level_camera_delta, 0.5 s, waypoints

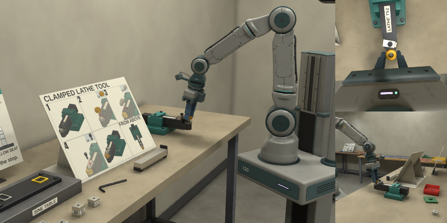R 89 451 1710, -19 97 12, 48 -1 88, 31. Base. Camera 1388, 0 25 97, 100 0 0

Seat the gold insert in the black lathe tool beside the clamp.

R498510500500500500491 B500500500
